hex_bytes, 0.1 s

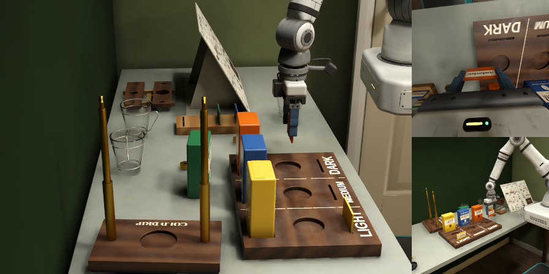R 199 575 1424, -1 100 0, 4 0 -100, 69. Base. Camera 685, 0 39 92, 100 1 0

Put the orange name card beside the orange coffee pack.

8CA8C98347FA807810711800800800
